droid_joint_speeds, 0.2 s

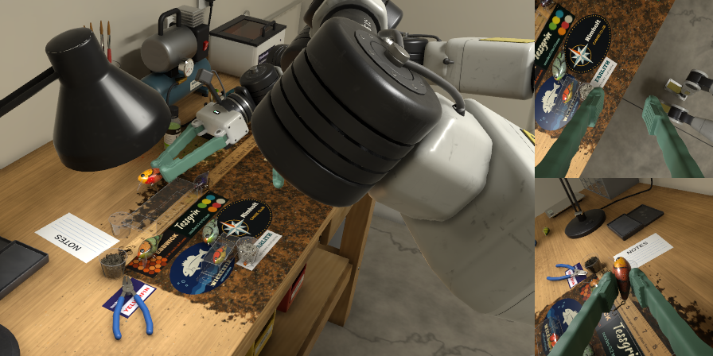R joints 109 15 -77 76 -31 1 -96, 744 138 99, 34 85 -41, 88 -44 -19, 16. L joints 161 41 -104 125 -61 24 -68, 489 146 177, 11 -34 -94, -94 -33 1, 50. Torso joints 359. Camera 244 898 671, 31 -78 -54, -90 -42 9

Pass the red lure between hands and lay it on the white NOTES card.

[0.09, -0.55, -0.08, -0.43, 0.01, -0.76, 0.27, 0.93, 0.00, 0.02, 0.00, 0.01, 0.00, 0.00, 0.00, 0.60, 0.000]
